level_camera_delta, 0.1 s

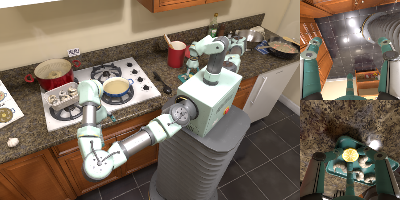R 334 1001 1319, 0 100 0, 40 0 -92, 41, tips 0 -28 147, 25 15 147, -25 14 147. L -215 771 602, 0 100 0, 68 0 73, 142, tips 0 82 147, 71 -41 147, -71 -41 147. Base. Camera 1930, 1 69 72, 100 -2 0

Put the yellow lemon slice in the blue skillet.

R500469500500500500484t500505498i494496498m505497498 L500500501500500500500 B500500500
